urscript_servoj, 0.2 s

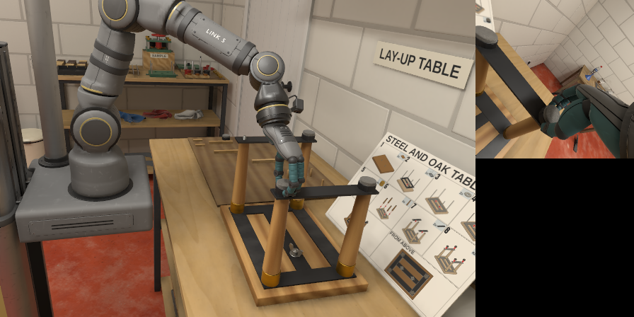R joints -1 10 -35 104 -30 49 70, 403 -290 259, 1 2 -100, 8 -100 -2, 28, tips 12 20 104, 20 60 105, 5 60 105. Torso joints 583. Base. Camera 119 -835 571, 30 87 -40, 95 -29 9
servoj([-0.0195, 0.1801, -0.6032, 1.8168, -0.5270, 0.8467, 1.2236])
rq_move(168)
set_thumb([0.012, 0.020, 0.104])
set_index([0.020, 0.060, 0.105])
set_middle([0.005, 0.060, 0.105])
set_torso([0.583])
set_base([0.000, 0.000, 0.0000])

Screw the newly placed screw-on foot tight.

servoj([-0.0246, 0.4602, -0.6418, 1.5001, -0.3911, 1.2913, 1.6915])
rq_move(214)
set_thumb([0.016, 0.040, 0.098])
set_index([0.019, 0.048, 0.102])
set_middle([0.005, 0.049, 0.102])
